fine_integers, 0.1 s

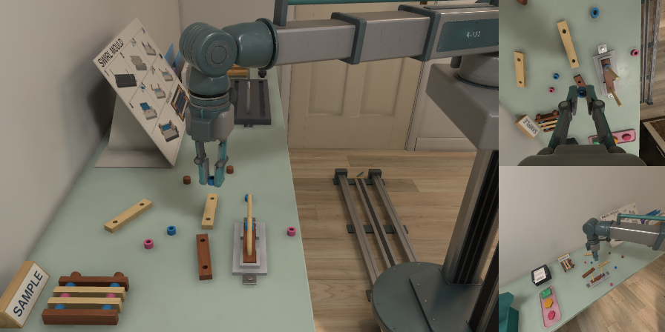R 714 402 133, 0 0 -100, -97 26 0, 15. Camera 649 1088 554, 0 -86 -50, -100 0 1
71352,40150,13302,-19083,24913,-30,1494

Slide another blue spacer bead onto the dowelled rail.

66978,45215,13519,-19093,24927,45,9
